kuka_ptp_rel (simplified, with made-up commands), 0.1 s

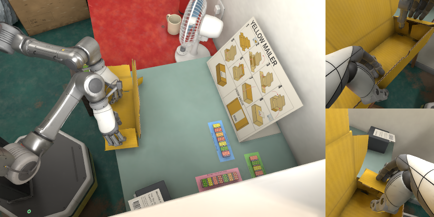R joints 11 -2 -39 93 -30 -116 134, 497 -133 859, 28 3 -96, -13 -99 -6, 52, tips 13 18 134, 25 84 136, 8 88 133, -9 89 130. L joints 8 15 -34 104 30 -70 13, 472 53 805, -29 -20 -94, -83 54 14, 35, tips 14 -23 134, 25 -74 136, 6 -75 135, -10 -72 130. Torso joints 865. Base. Camera 500 -552 1823, 17 43 -89, 96 -29 4

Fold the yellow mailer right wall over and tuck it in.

R: PTP_REL {A1 -0.13, A2 0.01, A3 -0.07, A4 0.22, A5 -0.13, A6 -0.07, A7 -0.01}
R: GRIP(48.9)
R: SET_middle({middle_x -1.2, middle_y -1.7, middle_z 1.2})
R: SET_ring({ring_x 0.0, ring_y -0.9, ring_z 0.5})
L: PTP_REL {A1 -0.14, A2 0.03, A3 -0.02, A4 0.24, A5 -0.10, A6 -0.03, A7 0.04}
L: GRIP(35.0)
SET_base({forward -0.2, left 0.1, turn_left 0.05})
